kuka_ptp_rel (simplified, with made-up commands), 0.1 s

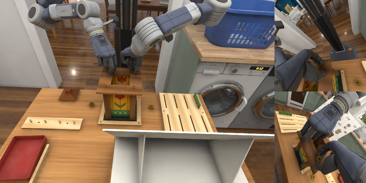R joints 56 42 -102 117 26 -69 27, 393 -52 187, 1 0 -100, 81 59 0, 21, tips 15 28 124, 24 65 125, 6 64 125, -10 40 66, -21 39 59. L joints 23 70 -93 74 107 -91 -104, 394 58 187, 0 1 -100, 90 44 0, 19, tips 15 -30 124, 24 -64 125, 6 -64 125, -10 -40 63, -21 -39 57. Torso joints 755. Base. Camera 973 46 577, -74 4 -67, 0 100 6

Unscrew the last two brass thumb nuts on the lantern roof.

R: PTP_REL {A1 -1.49, A2 4.79, A3 0.56, A4 -2.97, A5 11.77, A6 3.85, A7 -12.93}
R: GRIP(3.6)
R: SET_thumb({thumb_x 0.3, thumb_y 2.3, thumb_z -1.4})
R: SET_index({index_x 0.0, index_y -2.6, index_z -0.2})
R: SET_middle({middle_x -0.3, middle_y -2.1, middle_z -0.2})
R: SET_little({little_x 0.0, little_y 0.0, little_z -1.4})
L: PTP_REL {A1 4.64, A2 -1.62, A3 -0.04, A4 4.41, A5 -2.30, A6 5.19, A7 8.65}
L: GRIP(3.7)
L: SET_little({little_x 0.5, little_y 1.0, little_z -0.8})
